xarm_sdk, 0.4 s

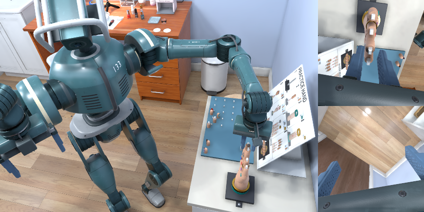R 307 -282 490, 0 0 -100, 0 100 0, 110. L 530 293 270, 0 0 -100, -84 -54 0, 24. Base. Camera 837 -217 1036, -61 36 -70, 59 80 -10
right.set_servo_cartesian([306.6, -282.2, 489.9, 179.9, 0.0, 179.9])
right.set_gripper_position(850)
left.set_servo_cartesian([529.9, 293.3, 269.8, -179.9, -0.1, -57.2])
left.set_gripper_position(182)
base.move(0.0, 0.0, 0.0)

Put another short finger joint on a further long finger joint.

right.set_servo_cartesian([306.3, -282.1, 490.0, 180.0, 0.0, 179.9])
left.set_servo_cartesian([458.6, 321.9, 282.6, -179.8, -0.2, -55.4])
left.set_gripper_position(228)
